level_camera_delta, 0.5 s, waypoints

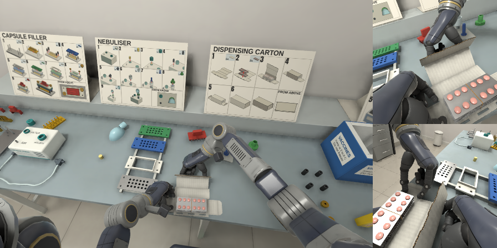R 27 693 299, 2 90 -44, -100 5 5, 48, tips 15 3 124, 15 90 126, 6 43 75, -10 40 66, -21 39 60. L -54 695 221, 41 91 -6, -15 1 -99, 17, tips 16 -23 125, 15 -66 126, 6 -44 74, -10 -40 66, -21 -39 60. Base. Camera 1512, 0 76 65, 100 0 0

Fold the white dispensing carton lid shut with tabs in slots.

R497477482500500500499t500500500i501500499m500501499r500499500l500500500 L504513499502500500484t496486498i500500500m500500500r500500499l500500500 B500500500
